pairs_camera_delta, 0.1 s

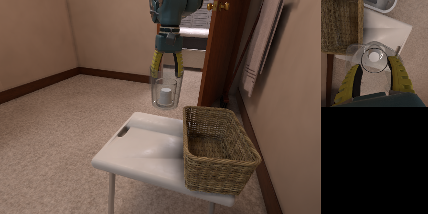R 22 -110 594, -4 89 46, -96 9 -26, 67. Base. Camera 871, 4 -89 -46

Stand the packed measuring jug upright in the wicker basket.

position x=+40 y=+14 z=-33 rotation rx=-0.5 ry=+7.4 rz=+3.1 grip=+2 | base forward=+0 left=+0 turn_left=+0.0
